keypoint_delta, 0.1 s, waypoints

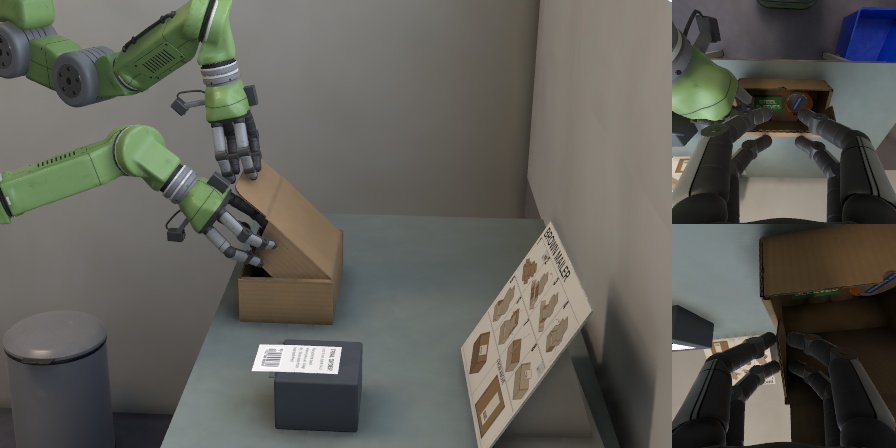R -110 613 1524, 79 60 -8, 14 -5 99, 10, tips 19 -16 146, 18 10 144, -18 13 145, -18 -13 144. L -150 519 1635, 20 98 -1, 8 0 100, 28, tips 19 22 146, 18 -22 147, -18 -22 147, -18 22 146. Base. Camera 1519, 0 35 94, 100 0 0

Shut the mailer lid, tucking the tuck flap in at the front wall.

R465480497478523487476528523t500492500i500511502m500508501r500490502 L499500499503500506502500497t500501500i500500500m500499500r500501500 B500500500
